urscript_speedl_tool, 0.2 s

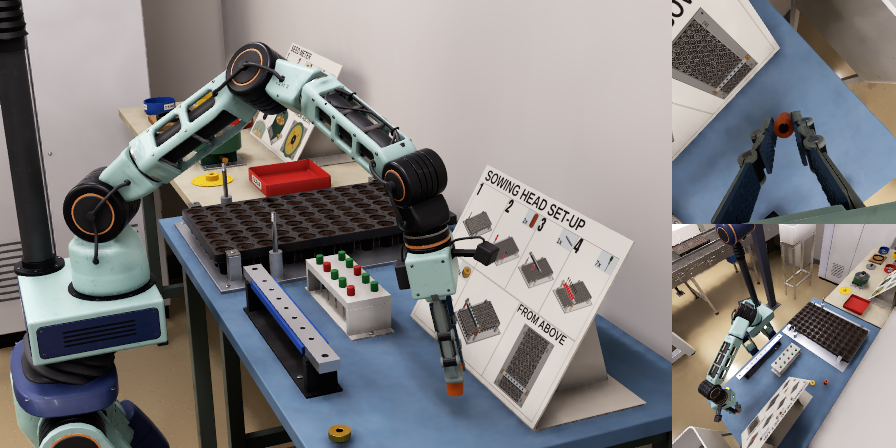R 143 681 1301, 19 98 -4, -16 -1 -99, 22. Base. Camera 1656, -1 34 94, 100 4 0

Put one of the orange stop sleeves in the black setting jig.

speedl(in_tool([-0.118, -0.179, -0.106, -0.04, 0.00, 0.11]), a=5)
rq_move(254)
set_base([0.000, 0.000, 0.00])
